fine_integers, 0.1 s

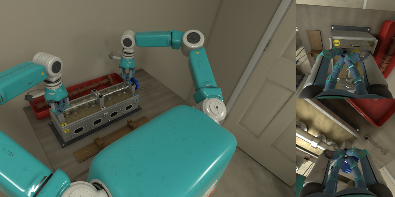R 520 -225 164, -1 0 -100, -19 -98 0, 7, tips 0 -10 123, 11 0 123, 0 11 123, -10 0 123. L 477 147 168, 2 -2 -100, 68 73 0, 1, tips 0 8 120, 16 0 124, 0 -6 121, -3 0 119. Base. Camera -132 300 732, 52 -57 -64, -66 -74 12
51996,-22465,16379,-31232,3015,98,696,0,-969,12293,1092,0,12267,0,1067,12265,-970,0,12281,47736,14705,16771,11472,28982,-103,58,0,764,11991,1611,0,12438,0,-634,12111,-273,0,11921,0,0,0

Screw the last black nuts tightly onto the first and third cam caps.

51896,-22397,16429,-31240,3049,110,0,0,1400,10592,-2014,-200,9867,200,-2232,9365,1927,-200,10084,47345,15272,16322,11196,29398,126,0,0,864,11991,1711,0,12438,0,-734,12111,-373,0,11921,-5,-1,2
